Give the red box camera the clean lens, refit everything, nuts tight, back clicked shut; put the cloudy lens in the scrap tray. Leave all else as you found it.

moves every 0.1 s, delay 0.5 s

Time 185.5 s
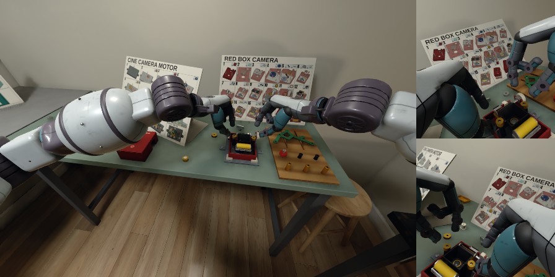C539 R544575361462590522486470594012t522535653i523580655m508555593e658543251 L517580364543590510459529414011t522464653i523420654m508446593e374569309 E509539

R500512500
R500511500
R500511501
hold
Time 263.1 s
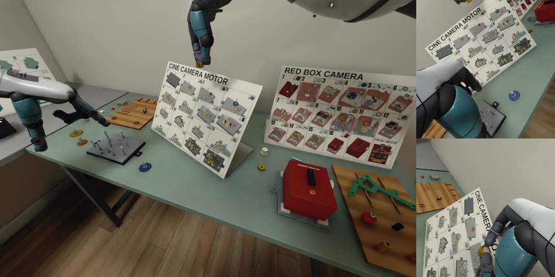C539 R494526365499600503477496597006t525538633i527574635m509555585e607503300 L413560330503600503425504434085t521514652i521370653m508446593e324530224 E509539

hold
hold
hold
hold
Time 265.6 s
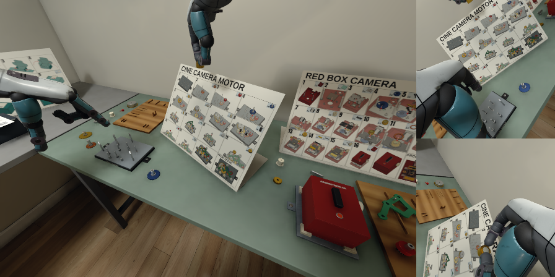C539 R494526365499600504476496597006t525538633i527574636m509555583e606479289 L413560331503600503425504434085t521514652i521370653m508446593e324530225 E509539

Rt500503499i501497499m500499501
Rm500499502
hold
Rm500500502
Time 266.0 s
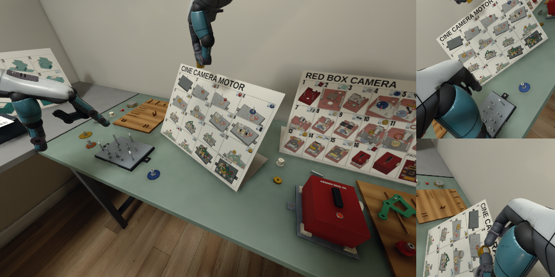C539 R494526365499600504476496597006t525538633i527573636m509556582e603467282 L413560330503600503425504434085t521514652i521370653m508446593e324530225 E509539

R502500502
R509499510499501500500e506511506
R518499519499502500500e512525513
R527499529499502500500e516538518
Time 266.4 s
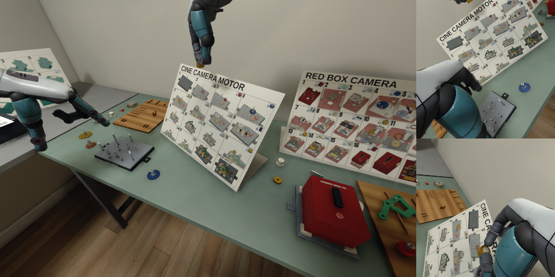C539 R494526365499600504476496597005t524538633i527573636m509555583e603467282 L413560330503600503425504434085t521514652i521370653m508446593e324530225 E509539

R533499535498502500500e516546521
R536498538498503499500e512544519
R536498538498503499500
R536498537498503499500
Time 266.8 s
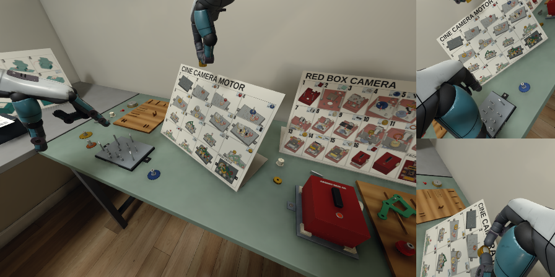C539 R497525368499600503477497597006t524538633i527573636m509555585e605469283 L413560331503600503425504434085t521514652i521370653m508446593e325530225 E509539

R535497537499503499500i500497498
R536499537499503499500t500504499i500496498m500500499e498507505
R534505537499502500500t500505499i500495498m500500498e497507506
R529516532499502500500i501495498m500500497e499511506
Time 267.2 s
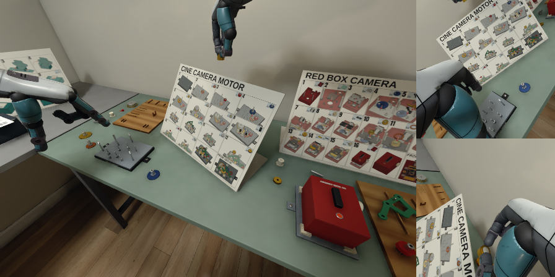C539 R511524382500600500481500598006t524538633i527573636m509555585e610486291 L413560330503600503425504434085t521514652i521370653m508446593e324530225 E509539

R523526526t501505498e501514506
R517535519
R511539513
R508542509
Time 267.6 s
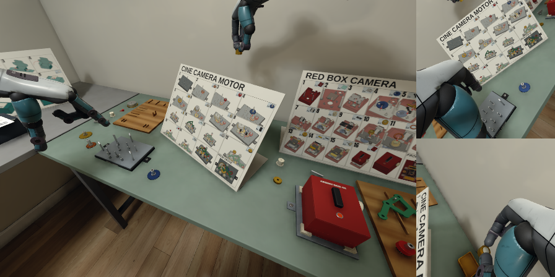C539 R527524399500600497485503599006t524538634i527573636m509555584e610492294 L413560330503600503425504434085t521514652i521370653m508446593e324530225 E509539

R506541508t500503498i500497498e506517502
R505540506m500500502e504515503
R503538504e504517503
R502537503t500504499m500500503e504518503
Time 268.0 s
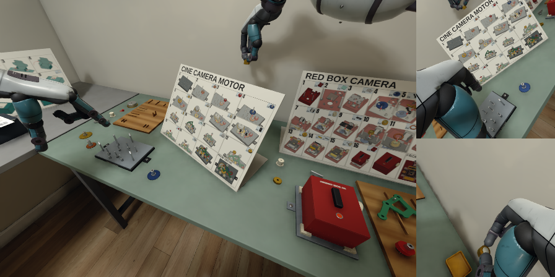C539 R536537409500600495486504599005t525538634i527573636m509555582e611499297 L413560331503600503425504434085t521514652i521370653m508446593e324530225 E509539

R502537502e504516502
R502537501e504514501
R501536500
R500528501
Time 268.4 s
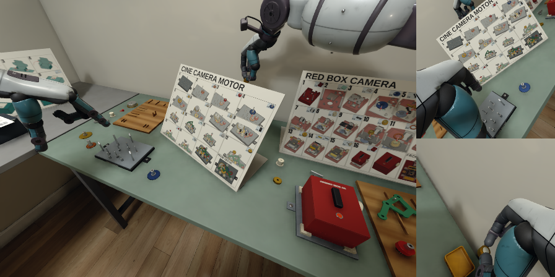C539 R539554412500600496487504599006t525538634i527573636m509555582e613507298 L413560330503600503425504434085t521514652i521370653m508446593e324530225 E509539

R501522501
R500510500
R500503499
hold
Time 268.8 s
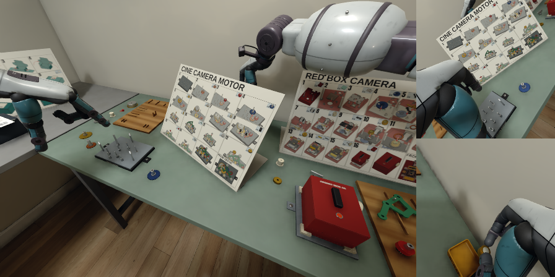C539 R539571413500600496487504599005t524538634i527573636m509555585e615514299 L413560331503600503425504434085t521514652i521370653m508446593e324530225 E509539

hold
hold
hold
hold
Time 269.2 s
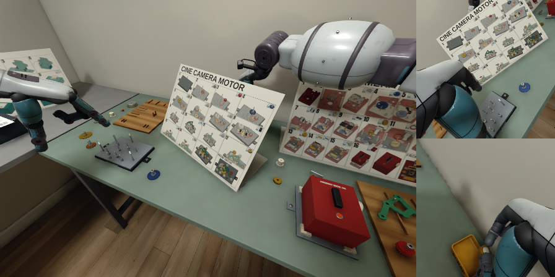C539 R539578413500600496487504599005t524538634i527573636m509555585e615519299 L413560331503600503425504434085t521514652i521370653m508446593e324530225 E509539

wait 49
R499509504500501500500
R498519507
R498526509500502500500e493509506
R499526509
R498524507500501500500
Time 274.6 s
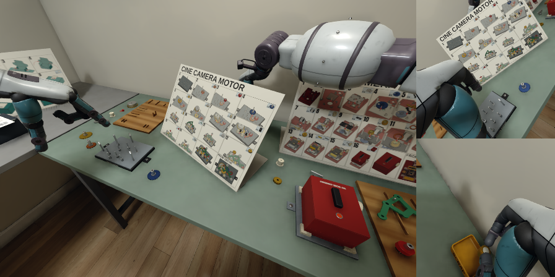C539 R539578413500600496487504599005t524538634i527573636m509555585e616519299 L413560331503600503425504434085t521514652i521370653m508446593e324530225 E509539

R499521504
R500518502
R501516501
R501509501
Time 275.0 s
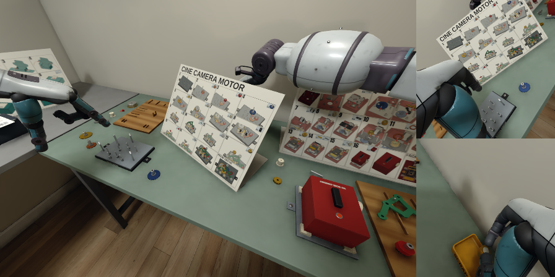C539 R539585416500600496489504599005t524538634i527573636m509555585e613522301 L413560331503600503425504434085t521514652i521370653m508446593e324530225 E509539

R500503500
hold
hold
hold
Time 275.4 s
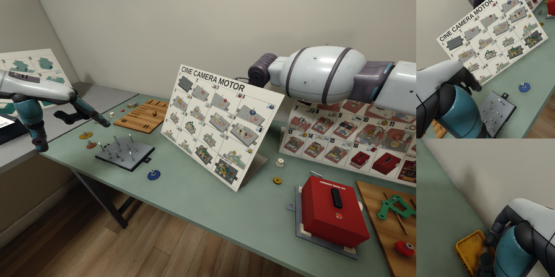C539 R539595418500600496490504599005t524538634i527573636m509555585e612527303 L413561331503600503425504434085t521514652i521370653m508446593e324530225 E509539

hold
hold
R500500500
hold
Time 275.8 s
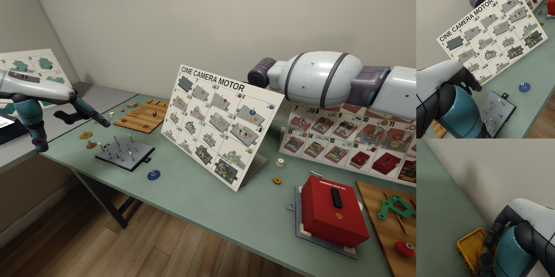C539 R539598418500600496490504599005t524538634i527573636m509555585e612529303 L413561331503600503425504434085t521514652i521370653m508446593e324530225 E509539

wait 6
R500501500
R500504500
R500506500
R500506500e499499501
R500505500
R500505500
R500505500
R500505500
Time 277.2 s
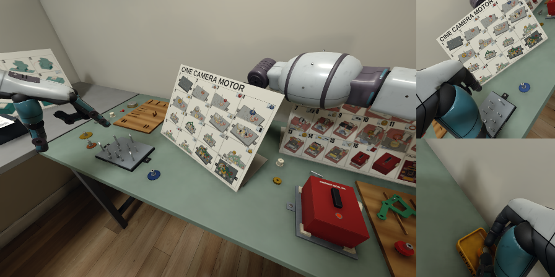C539 R539598418500600496490504599005t524538634i527573636m509555585e612529303 L413561331503600503425504434085t521514652i521370653m508446593e324530225 E509539

R500500500
hold
hold
hold
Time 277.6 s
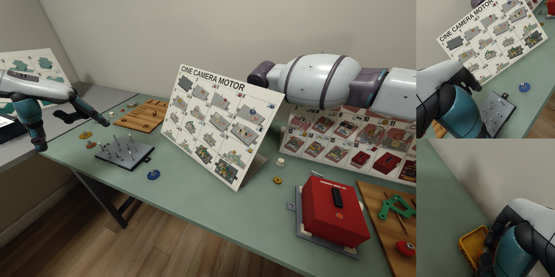C539 R539600418500600496490504599005t524538634i527573636m509555585e611529303 L413560330503600503425504434085t521514652i521370653m508446593e324530225 E509539

hold
hold
hold
hold
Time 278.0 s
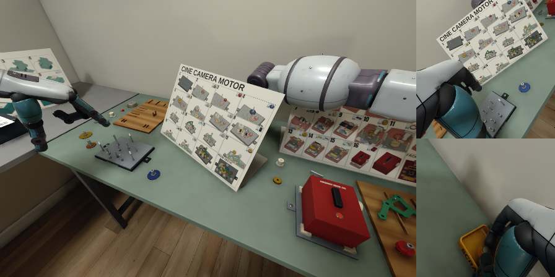C539 R539601418500600496490504599005t524538634i527573636m509555585e612530303 L413560331503600503425504434085t521514652i521370653m508446593e324530225 E509539

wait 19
Rt501504498
Rt500502499i500499500
Rt500499500i500501500
hold
hold
Rt500498500i500502500
Rt500497500i500503500
Rt500495500i499507500m500500501
Ri499509500m500500504
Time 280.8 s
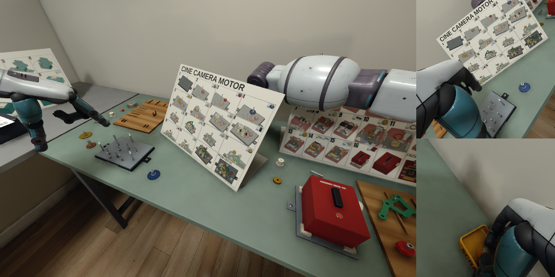C539 R539601418500600496490504599006t525538634i527573636m509555585e611530303 L413560331503600503425504434085t521514652i521370653m508446593e324530225 E509539

Rt500499500i499509500m500500506
Rt500501499i499504499m500500506
R500495500i500501500
R500488500i500499500m500500502
R500481499500500499500i500498500
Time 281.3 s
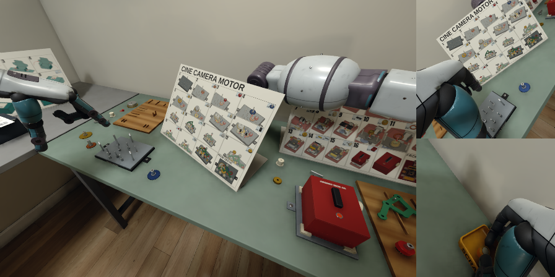C539 R539601418500600496490504599010t524535634i527577635m509555585e611530303 L413560331503600503425504434085t521514652i521370653m508446593e324530225 E509539

R500478497i500498500m500500501
R500473496e502485497
R500467495e503480495
R500464494
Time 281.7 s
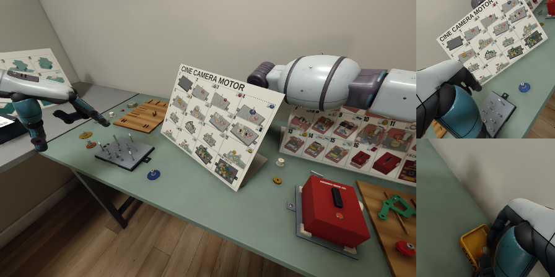C539 R539600418500600496490504599015t524534633i525584635m509554591e612529303 L413560330503600503425504434085t521514652i521370653m508446593e324530225 E509539

R500464493t500499500i500501500
R500462493t500496500i500504500
R500458494t500492501i499508500e501479495 Le500501500
R500456493t500490502i499510501e500478495
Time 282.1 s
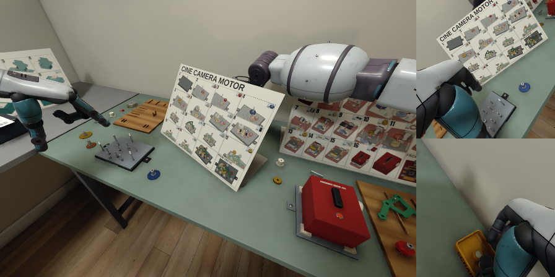C539 R539591417501600496489504599014t524534633i526582635m509554593e612525302 L413560331503600503425504434085t521514652i521370653m508446593e324530225 E509539

R500454492t498489507i498511507e501478493
R501453490t497492509i498508509e501478493
R501455488t497495507i498504506e501480493
R501453486t499498502i499501502e502478491
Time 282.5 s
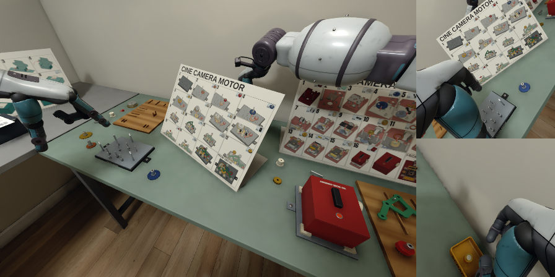C539 R539574414501600496490504599015t524533633i526583635m509554593e614517300 L413560331503600503425504434085t521514652i521370653m508446593e324530225 E509539

R502453482t498496506i498504506e503476489
R503453477t500495509i499504510
R503457473t502492509i499505508
R505464467t501499502i500500501
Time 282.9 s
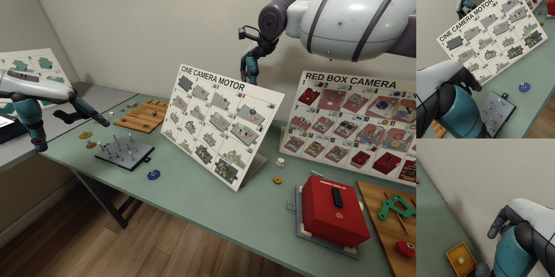C539 R539555411501600496489504599034t523521639i524596642m509554593e615508297 L413560331503600503425504434085t521514652i521370653m508446593e324530225 E509539

R507473460t500500502i500502502e520486476
R509483454t501496502i500506502e524488472
R511491451t500490503i500510503e528504475
R511497449t502488501i500510501e529515478
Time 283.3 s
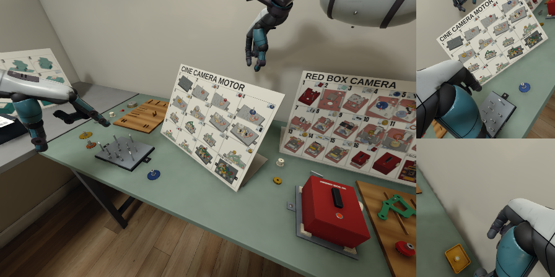C539 R540534403501600497489503599042t520516647i521601649m509554593e617498292 L413560331503600503425504434085t521514652i521370653m508446593e324530225 E509539

R512501450t499488500i500510500e528511475
R512500452t499488500i500510500e525507474
R510499452t498488500i500511499e523515479
R508499459t500489499i501510498e518515484
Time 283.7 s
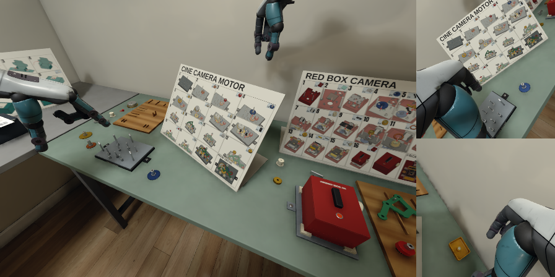C539 R543522386501600497489503599047t522513652i521605654m509554593e625492282 L413560331503600503425504434085t521514652i521370653m508446593e324530225 E509539

R507500471i501507498e513508486
R504500484t500496499e507502491
R501501494
hold
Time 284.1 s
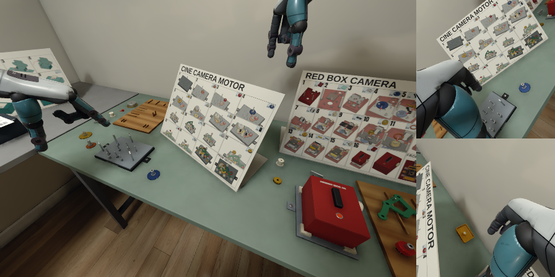C539 R548521364501600497490503599069t522498653i521619655m509554593e638497271 L413560331503600503425504434085t521514652i521370653m508446593e324530225 E509539

hold
hold
hold
hold
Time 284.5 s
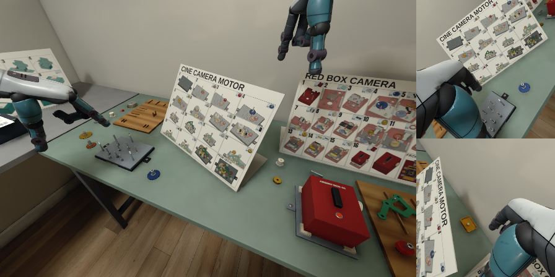C539 R551520350501600497489503599085t522487652i522629653m509554593e644501264 L413560331503600503425504434085t521514652i521370653m508446593e324530225 E509539

hold
hold
hold
hold
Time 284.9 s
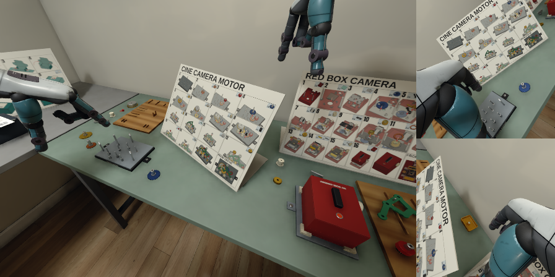C539 R551520350501600496489504599086t521486652i522630653m509554593e644501264 L413560331503600503425504434085t521514652i521370653m508446593e324530225 E509539

hold
hold
hold
hold
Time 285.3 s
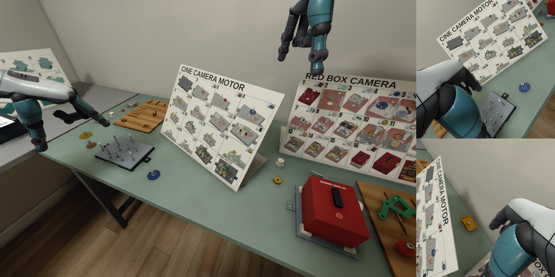C539 R551520350501600496489504599086t521486652i522630653m509554593e644501264 L413560331503600503425504434085t521514652i521370653m508446593e324530225 E509539

hold
hold
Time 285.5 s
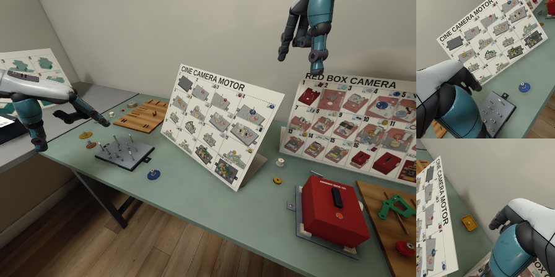C539 R551520350501600496489504599086t521486652i522630653m509554593e644501264 L413560331503600503425504434085t521514652i521370653m508446593e324530225 E509539

hold
hold
hold
hold
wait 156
done
